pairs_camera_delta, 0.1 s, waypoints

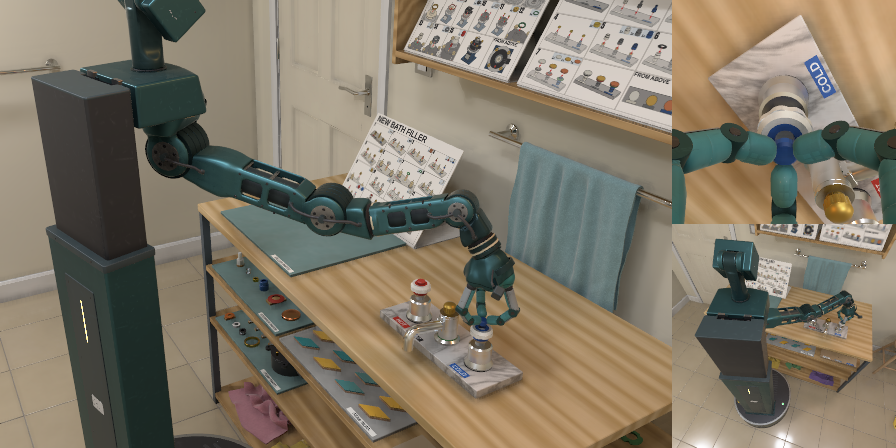R 295 196 1417, -2 91 42, -85 -23 47, 14, tips 0 -15 136, 14 8 137, -13 7 137. Base. Camera 899, 1 -91 -42

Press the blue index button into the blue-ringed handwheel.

position x=+0 y=+4 z=+2 rotation rx=+0.0 ry=+0.3 rz=-0.3 grip=-14 thumb thumb_x=+0 thumb_y=+10 thumb_z=-7 index index_x=-18 index_y=-10 index_z=-16 middle middle_x=+17 middle_y=-10 middle_z=-15 | base forward=+0 left=+0 turn_left=+0.0
